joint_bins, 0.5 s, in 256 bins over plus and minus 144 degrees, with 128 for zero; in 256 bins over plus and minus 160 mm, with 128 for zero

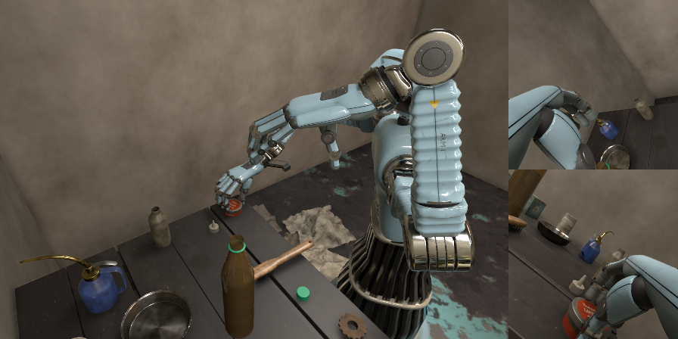R joints 85 51 -77 106 -138 19 -133, 581 121 32, 10 29 -95, 51 80 30, 58, tips 16 54 128, 25 127 128, 6 130 128, -11 122 123, -27 120 107. L joints 10 106 77 87 97 -115 14, 363 432 438, 0 0 -100, -100 0 0, 108, tips 16 -23 126, 25 -155 127, 7 -155 127, -11 -156 122, -28 -156 103. Torso joints 237. Camera 322 907 730, 20 -80 -56, -97 -24 1

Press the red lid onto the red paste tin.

128 128 128 128 128 128 128 103 128 128 128 128 128 128 128 128 128 128 128 128 128 128 128 128 128 128 128 128 128 128 255 128 128 128 128 128 128 128 128 128 128 128 128 128 128 128 128
